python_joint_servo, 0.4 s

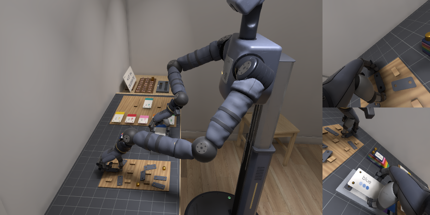R joints 63 18 -103 111 21 -89 105, 429 7 89, 0 1 -100, 100 -4 0, 55, tips 15 12 125, 24 82 126, 6 82 125, -10 41 60, -21 40 55. L joints 35 28 -41 72 25 -53 28, 644 233 34, 0 0 -100, -100 4 0, 67, tips 15 -6 125, 24 -88 126, 6 -88 126, -10 -40 66, -21 -39 60. Torso joints 875. Base. Camera 390 1066 802, 3 -88 -47, -100 -3 0
right.servo_j([1.098, 0.313, -1.805, 1.934, 0.372, -1.545, 1.827])
right.gripper.move(0.055)
right.move_thumb(0.015, 0.012, 0.125)
right.move_index(0.024, 0.082, 0.126)
right.move_middle(0.006, 0.082, 0.125)
right.move_ring(-0.010, 0.041, 0.060)
right.move_little(-0.021, 0.040, 0.055)
left.servo_j([0.613, 0.485, -0.723, 1.258, 0.441, -0.933, 0.492])
left.gripper.move(0.067)
left.move_thumb(0.015, -0.006, 0.125)
left.move_index(0.024, -0.088, 0.126)
left.move_middle(0.006, -0.088, 0.126)
left.move_ring(-0.010, -0.040, 0.066)
left.move_little(-0.021, -0.039, 0.060)
torso.move(0.875)
base.move(0.000, 0.000, 0.000)

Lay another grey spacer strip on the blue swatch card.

right.servo_j([1.094, 0.313, -1.807, 1.929, 0.366, -1.540, 1.827])
right.gripper.move(0.040)
right.move_thumb(0.016, 0.017, 0.125)
right.move_index(0.024, 0.080, 0.126)
right.move_middle(0.006, 0.079, 0.125)
right.move_little(-0.021, 0.041, 0.054)
left.servo_j([0.610, 0.481, -0.724, 1.250, 0.436, -0.924, 0.492])
left.move_index(0.024, -0.087, 0.126)
left.move_middle(0.006, -0.089, 0.125)
